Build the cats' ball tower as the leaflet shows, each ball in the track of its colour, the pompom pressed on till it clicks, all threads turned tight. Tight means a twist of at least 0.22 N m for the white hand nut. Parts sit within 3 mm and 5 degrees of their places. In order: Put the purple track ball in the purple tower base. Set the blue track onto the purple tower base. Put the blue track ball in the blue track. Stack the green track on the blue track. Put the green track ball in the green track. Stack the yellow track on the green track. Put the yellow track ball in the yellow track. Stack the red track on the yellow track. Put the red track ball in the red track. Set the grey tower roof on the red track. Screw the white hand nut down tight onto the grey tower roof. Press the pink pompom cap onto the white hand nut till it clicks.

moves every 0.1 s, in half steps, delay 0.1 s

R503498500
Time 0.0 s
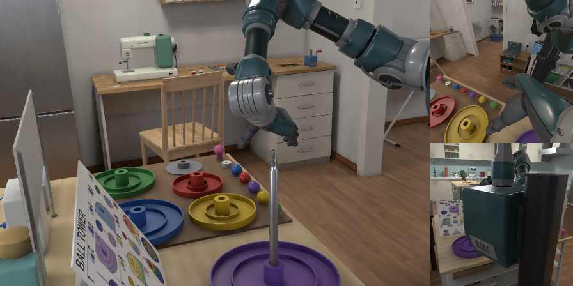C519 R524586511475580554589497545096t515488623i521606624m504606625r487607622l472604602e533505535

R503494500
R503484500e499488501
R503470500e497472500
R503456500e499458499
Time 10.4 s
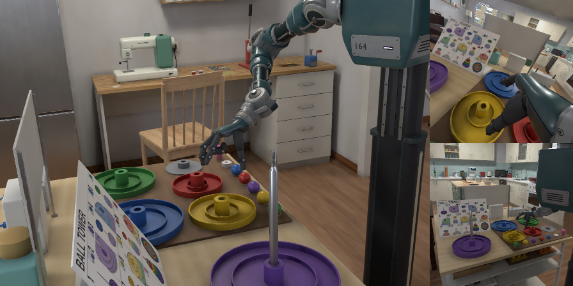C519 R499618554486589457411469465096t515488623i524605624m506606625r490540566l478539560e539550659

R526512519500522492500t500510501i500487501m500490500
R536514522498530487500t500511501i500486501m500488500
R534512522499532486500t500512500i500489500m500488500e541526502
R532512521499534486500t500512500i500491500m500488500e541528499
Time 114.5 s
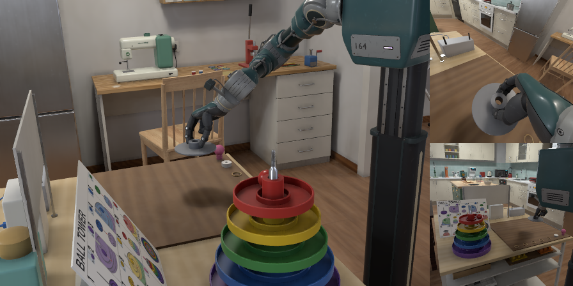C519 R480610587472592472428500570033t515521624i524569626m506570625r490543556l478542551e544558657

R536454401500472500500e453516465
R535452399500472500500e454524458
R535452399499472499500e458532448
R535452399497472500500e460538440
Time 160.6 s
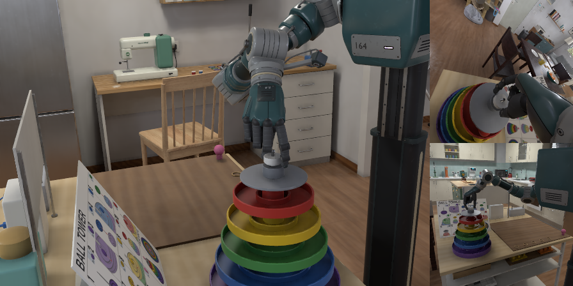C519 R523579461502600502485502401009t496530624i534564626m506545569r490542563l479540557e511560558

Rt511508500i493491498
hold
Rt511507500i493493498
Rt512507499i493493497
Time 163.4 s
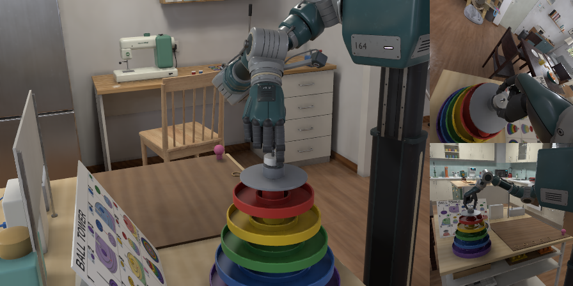C519 R523579461502600502485502401015t506526624i523568625m506545569r490542563l479540557e511560558

Rt510512497
Rt505499500i497501500
Rt502496500i499504500
Rt500496500
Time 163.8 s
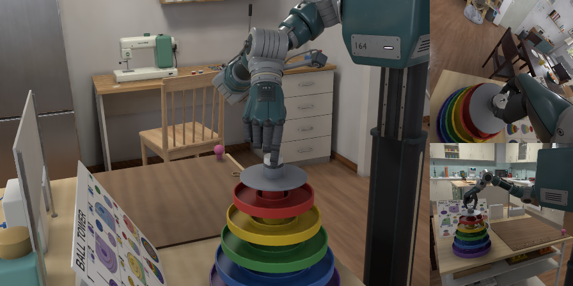C519 R523579460502600502486502401018t516525624i514570625m506545569r490542563l479540557e511560558

R503500500t493498500i506501500
Rt485502500i514497500
Rt481507500i519492500
Rt485510500i514491500
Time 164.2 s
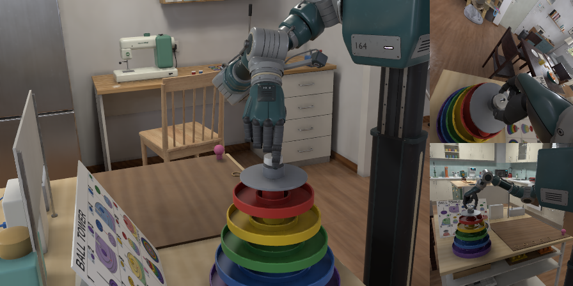C519 R523579461502600502485502401021t506522625i524572626m506545569r490542563l479540557e511560558

Rt494510499i505490499
Rt504512499i497489498
Rt509512499i493488497
Rt511508500i494492498
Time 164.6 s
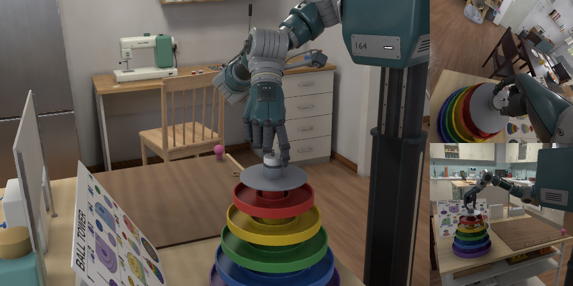C519 R523579461502600502485502401007t496531624i533561625m506545569r490542563l479540557e511560558

Rt511507500i494493498
Rt512507500i494494498
Rt512507498i493494497
Rt513508498i492494497
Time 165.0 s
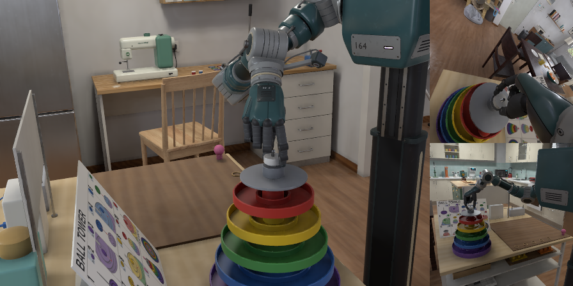C519 R523579461502600502485502401009t500529625i529563626m506545569r490542563l479540557e511560558

Rt514508497i491493497
Rt514510497i491492497
Rt513511497i492490497
Rt511512497
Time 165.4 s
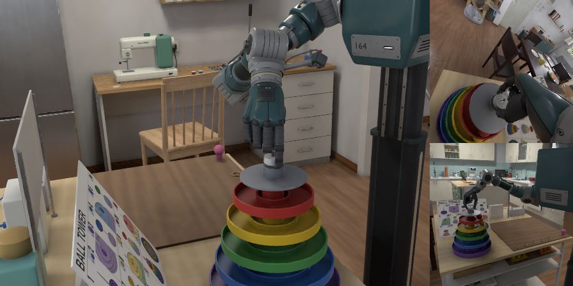C519 R523579460502600502485502401017t510525624i519568625m506545569r490542563l479540557e511560558

Rt506500500i497500500
Rt503497500i499503500
Rt501496500i499504500
Rt496497500i503502500
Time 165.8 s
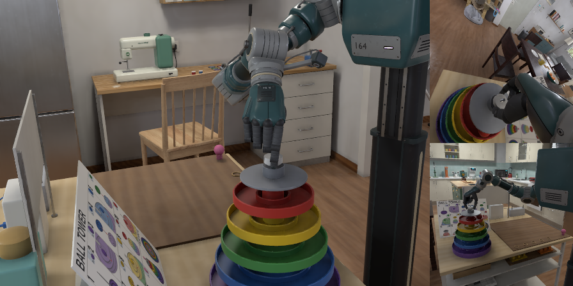C519 R523579461502600502485502401019t516524624i514571626m506545569r490542563l479540557e511560558

Rt488500500i511499500
Rt482506500i517494500
R503500500t482510499i517491499
Rt490510499i509491499
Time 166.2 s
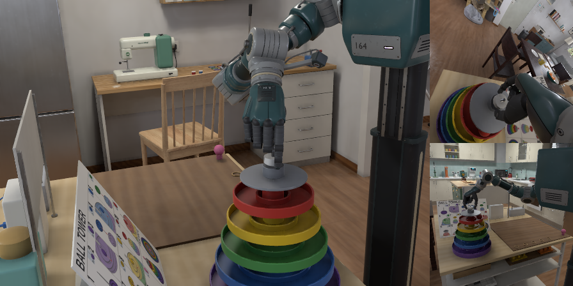C519 R523579461502600502485502401021t505522625i525572626m506545569r490542563l479540557e511560558

Rt500511500i500490499
Rt508512500i494489498
Rt510512499i493489497
Rt511508500i494493498
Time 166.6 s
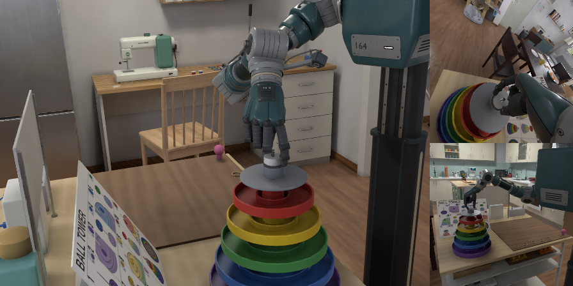C519 R523579461502600502485502401006t496532624i532561625m506545569r490542563l479540557e511560558

Rt511506500
Rt513506499i493494498
Rt514507498i492494497
Rt515508498i491494497
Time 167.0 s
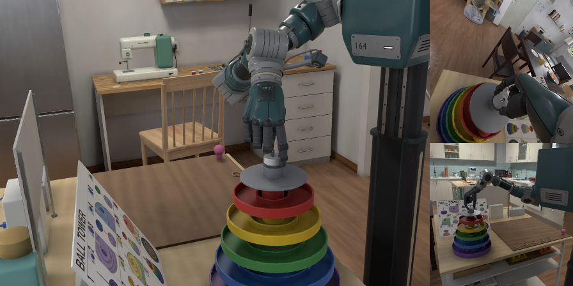C519 R523579461502600502485502401010t500529624i528563626m506545569r490542563l479540557e511560558

Rt514509497i491493497
Rt513511497i492491497
Rt512512496
Rt509513497
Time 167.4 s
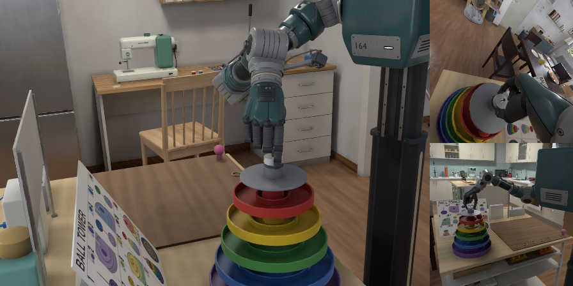C519 R523579460502600502485502401017t511525624i517569625m506545569r490542563l479540557e511561558

Rt504499500i498502500
Rt502496500i498504500
Rt499496500i500504500
Rt492498500i508501500
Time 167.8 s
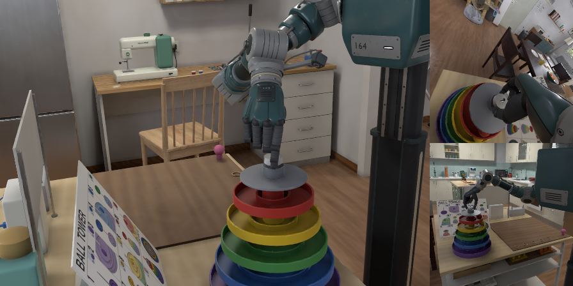C519 R523579461502600502485502401020t516524624i515572625m506545569r490542563l479540557e511561558

Rt484503500i515496500
Rt481508500i518492500
Rt486510500i512491500
Rt497511499i504490499
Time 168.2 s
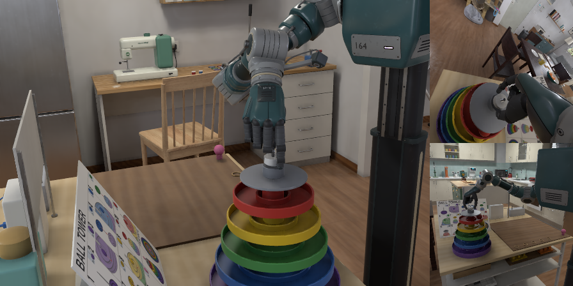C519 R523579461502600502485502401019t502524625i529570626m506545569r490542563l479540557e511560558

Rt506512499i496489498
Rt510512499i493488497
Rt511508500i494492498
Ri494493498
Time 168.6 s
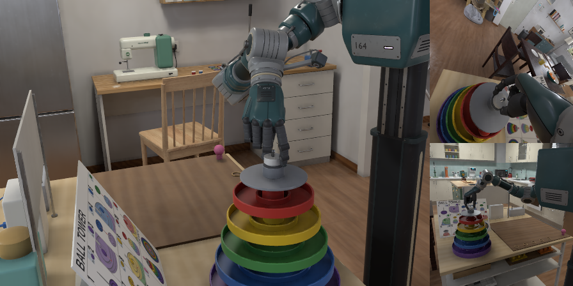C519 R523579461502600502485502401006t497532624i532561625m506545569r490542563l479540557e511560558

Rt511507499i493494497
Rt512507498i492494497
Rt514508498i492494497
Rt515509497i492493497
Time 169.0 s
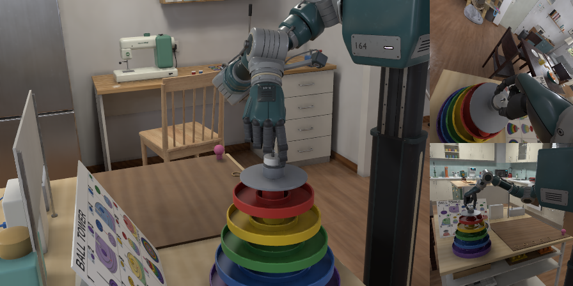C519 R523579461502600502485502401012t502528624i527565625m506545569r490542563l479540557e511560558

Rt514511497i492492497
Rt512512497i493490497
Rt510513497
Rt504500499i497501500
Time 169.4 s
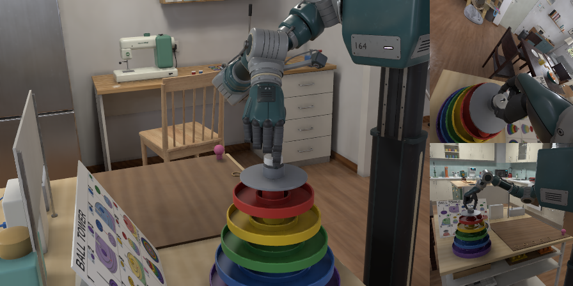C519 R523579460502600502485502401017t513525625i516569625m506545569r490542563l479540557e511561558

Rt502497499i498503500
Rt501496500i499504500
Rt495497500i505502500
Rt487501500i513498500
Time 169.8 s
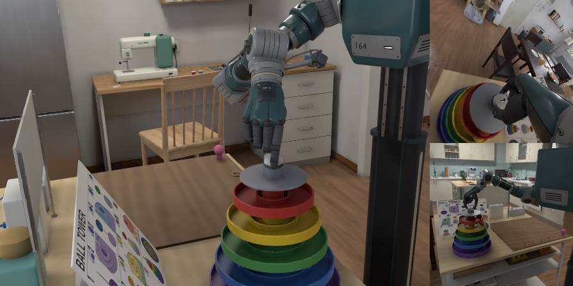C519 R523579461502600502485502401022t516522624i514573625m506545569r490542563l479540557e511560558

Rt481507500i518493500
Rt483509500i515491500
Rt492510500i507491499
Rt502511499i498490498
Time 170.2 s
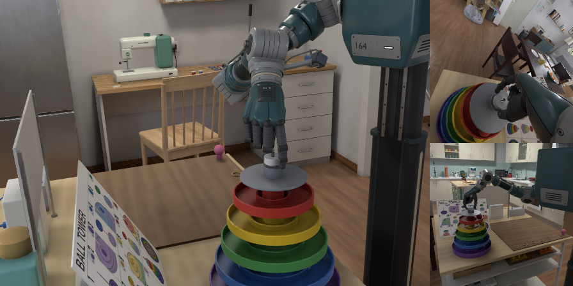C519 R523579461502600502485502401015t498526625i532568626m506545569r490542563l479540557e511560558

Rt509513499i493488497
Rt512509500i494491498
Ri495493498
Rt511507499i494494498
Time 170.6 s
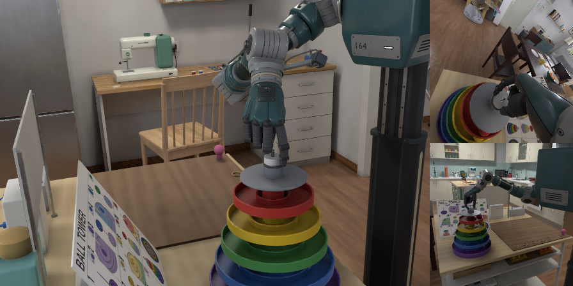C519 R523579461502600502485502401006t497532624i531561625m506545569r490542563l479540557e511560558

Rt512507499i493494498
Rt513508498i492494497
Rt514509497i491494497
Rt514510497i491493497
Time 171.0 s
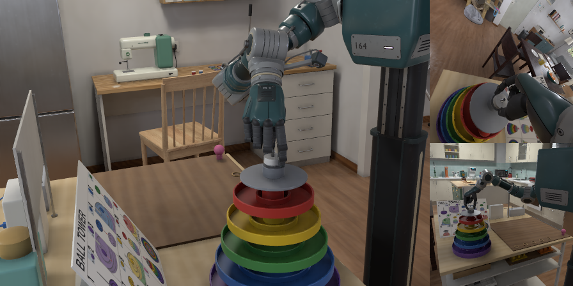C519 R523579461502600502485502401012t502527625i527564626m506545569r490542563l479540557e511560558

Rt513511497i492491497
Rt511512497
Rt505501499i496500500
Rt502498499i498503500
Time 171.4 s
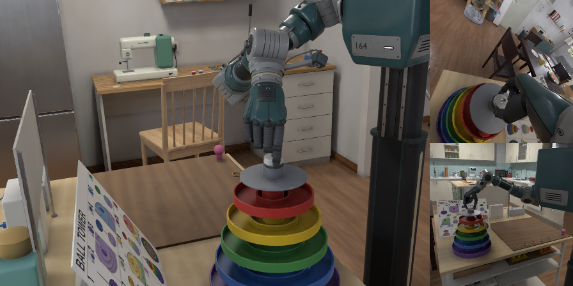C519 R523579460502600502486502401017t516525625i516569625m506545569r490542563l479540557e511560558

Rt500496500i498504500
Rt497497500i502503500
R503500500t490499500i509500500
Rt483504500i516495500
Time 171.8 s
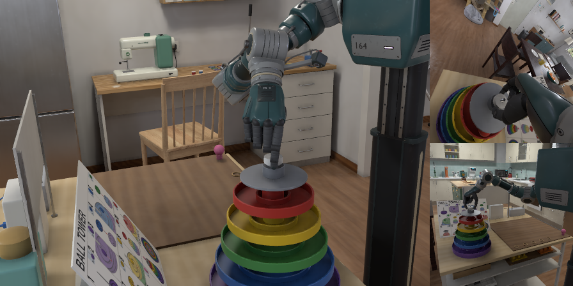C519 R523579461502600502485502401022t515521624i516573626m506545569r490542563l479540557e511560558

Rt481509500i517491500
Rt488510500i511491500
Rt499511500i502490499
Rt507512499i494489498
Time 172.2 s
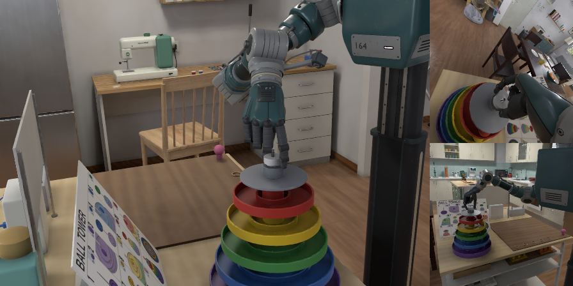C519 R523579461502600502485502401012t496528625i534566626m506545569r490542563l479540557e511560558

Rt510512499i493489497
Rt511508500i494492498
Rt511507500i494493498
Rt512507499i493494497
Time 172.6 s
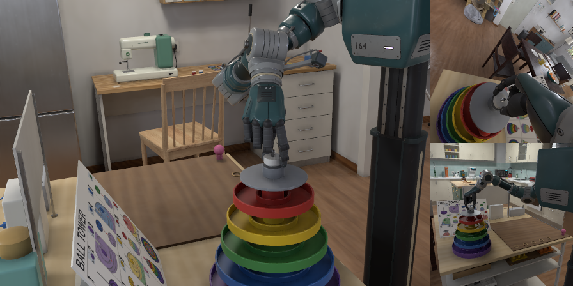C519 R523579461502600502485502401007t498531624i531561626m506545569r490542563l479540557e511561558

Rt513507498i492494497
Rt513508497i491493496
Rt514509497i491493497
Rt513511497i492491497
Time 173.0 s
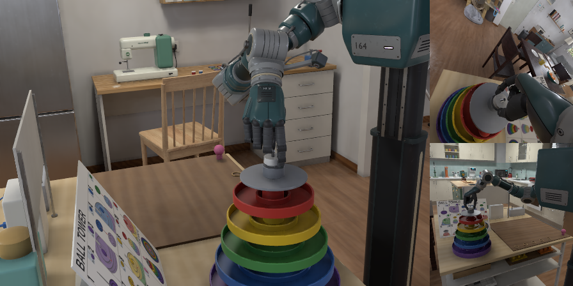C519 R523579461502600502485502401015t505526624i524567625m506545569r490542563l479540557e511561558

Rt512512497i494490497
hold
Rt504499499i497501500
Rt501496499i498504500
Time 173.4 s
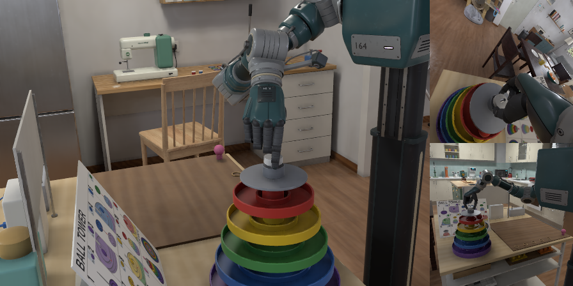C519 R523579460502600502485502401017t516525624i515570625m506545569r490542563l479540557e511561558

Rt499496500i499504500
Rt493498500i506502500
Rt485502500i514497500
Rt481508500i518492500
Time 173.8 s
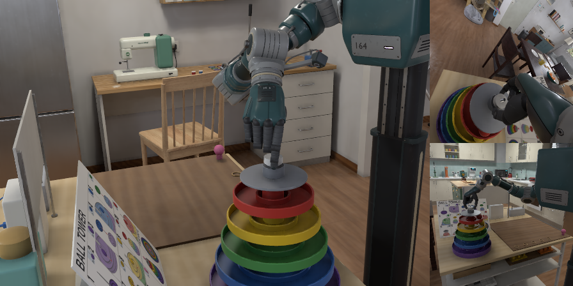C519 R523579461502600502485502401023t515521624i515574626m506545569r490542563l479540557e511560558

Rt485510500i514490500
Rt494510500i505490499
Rt504511499i497490498
Rt509512499i493489497
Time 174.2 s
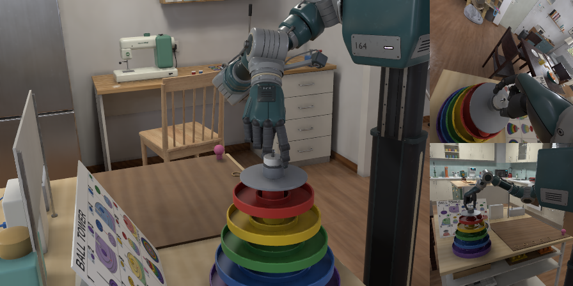C519 R523579461502600502485502401009t495530624i534564626m506545569r490542563l479540557e511560558

Rt511508500i494492498
Rt511507500
Rt512507500i494493498
Rt512507499i492493497
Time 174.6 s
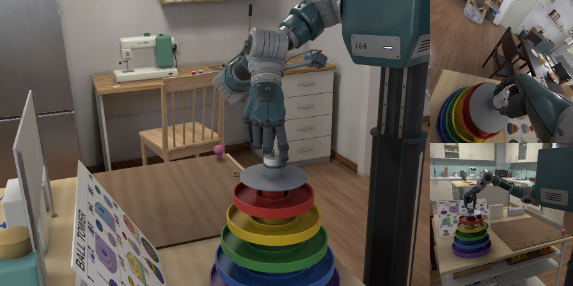C519 R523579461502600502485502401008t499531624i531562625m506545569r490542563l479540557e511560558

Rt513507498i491494497
Rt514508497i491493496
Rt515510497i492491497
Rt513511497i493490497
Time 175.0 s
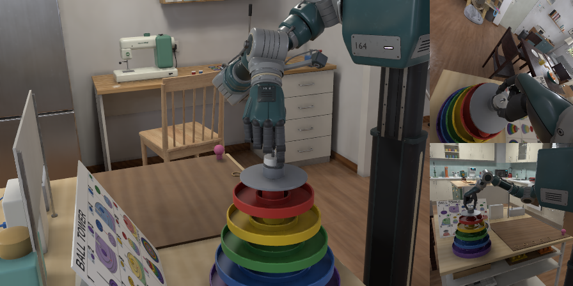C519 R523579460502600502485502401015t506526624i522568625m506545569r490542563l479540557e511561558

Rt511513497
Rt505500500i496500500
Rt502497500i498503500
Rt501496500i499504500
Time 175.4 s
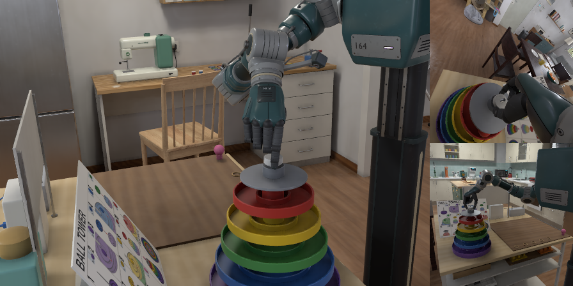C519 R523579461502600502486502401018t516524625i515571626m506545569r490542563l479540557e511561558

Rt496497499i503502499
Rt488500500i511499500
Rt482505500i517494500
Rt482509500i517491500
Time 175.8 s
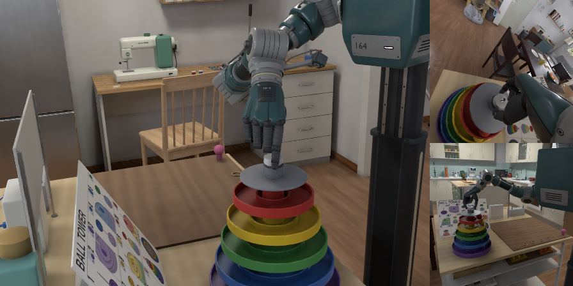C519 R523579461502600502485502401023t512521624i518573625m506545569r490542563l479540557e511560558

Rt490510499i509491499
Rt501511499i500490499
Rt509512499i494489498
Rt510512499i493489497
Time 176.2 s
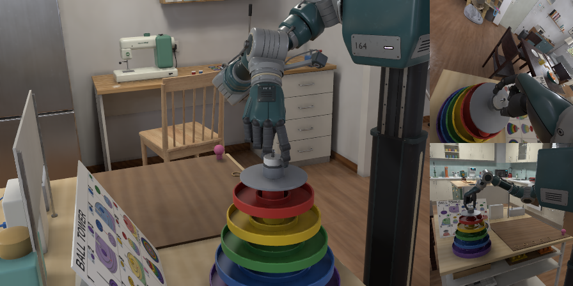C519 R523579461502600502485502401008t496531624i534563625m506545569r490542563l479540557e511560558

Rt510507500i494492498
Rt511507500i494493498
Rt512506499i493494497
Rt513507498i492494497
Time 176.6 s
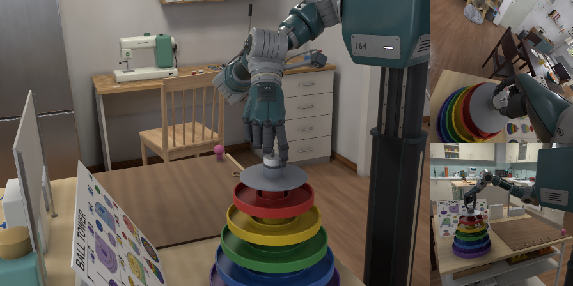C519 R523579461502600502485502401007t498531624i531562625m506545569r490542563l479540557e511560558

Rt514508498i491493497
Rt514509497i491492497
Rt514510497i492491497
Rt512512497i494490497
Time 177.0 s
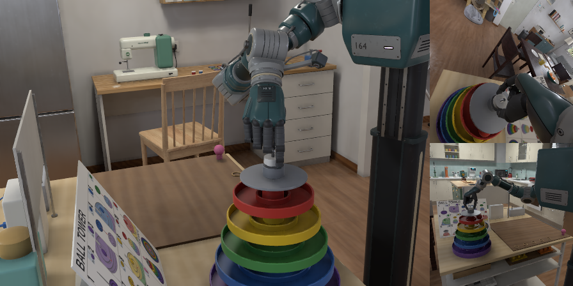C519 R523579460502600502485502401015t506526624i522568626m506545569r490542563l479540557e511561558

Rt510513497
Rt505499500i498502500
Rt503496500i499504500
Rt499496500i501503500
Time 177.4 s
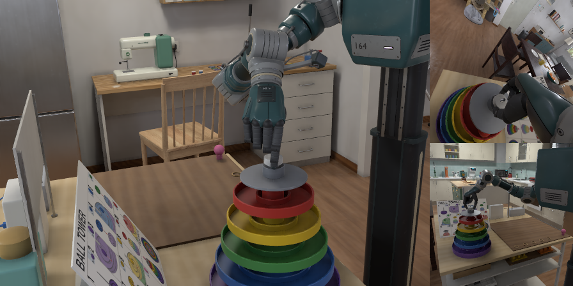C519 R523579461502600502485502401019t516524624i515571625m506545569r490542563l479540557e511561558

R503500500t491498500i508501500
Rt483503500i515496500
Rt481508500i518492500
Rt487510500i512491500
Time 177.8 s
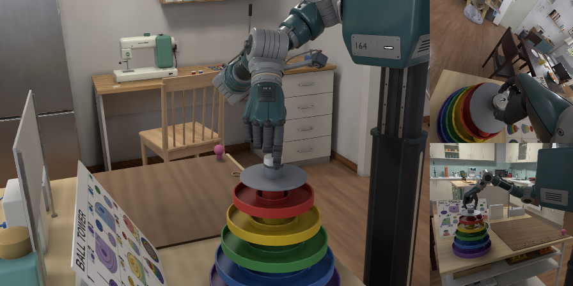C519 R523579461502600502485502401022t508522624i522573626m506545569r490542563l479540557e511561558

Rt497511499i504490499
Rt506512499i496489498
Rt510513499i493488497
Rt511508500i494492498
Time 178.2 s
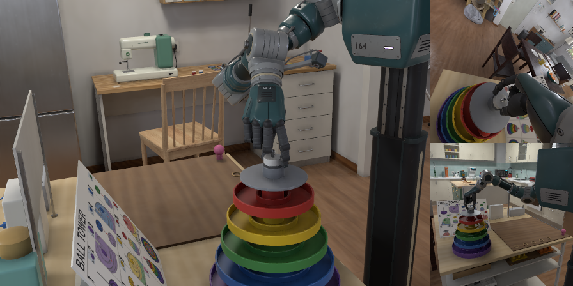C519 R523579461502600502485502401006t497531624i533561625m506545569r490542563l479540557e511561558

Ri494493498
Rt512507499i493494497
Rt512507498i492494497
Rt514508498i492494497
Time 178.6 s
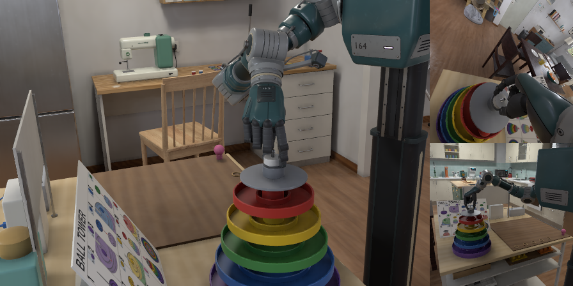C519 R523579461502600502485502401010t500529625i529563625m506545569r490542563l479540557e511561558

Rt514509497i491493497
Rt514510497i492492497
Rt513512497i493490497
hold
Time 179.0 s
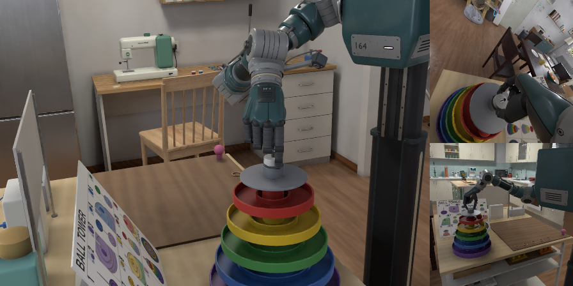C519 R523579460502600502485502401016t509525624i520568625m506545569r490542563l479540557e511561558

Rt505500500i497501500
Rt503497499i498504500
Rt502496499
Rt495497500i504502500
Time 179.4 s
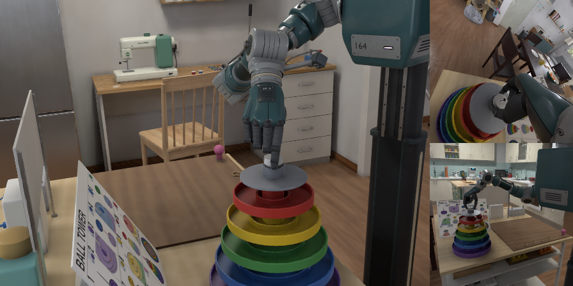C519 R523579461502600502485502401020t516523624i515572625m506545569r490542563l479540557e511561558

Rt486501500i512498500
Rt481507500i518493500
Rt483510500i516491500
Rt492510500i507491499
